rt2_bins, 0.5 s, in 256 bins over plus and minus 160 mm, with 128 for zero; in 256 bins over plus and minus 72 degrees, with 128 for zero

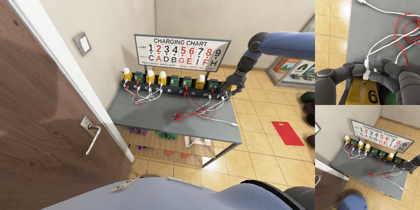R 723 -476 95, -1 0 -100, 3 100 0, 4, tips 0 -15 158, 15 11 159, -15 13 159. Base. Camera 132 -6 710, 62 2 -79, 3 -100 -1

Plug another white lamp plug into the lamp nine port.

0 137 127 128 128 128 128 255 128 128 128 128 128 128 128 128 128 128 128 128
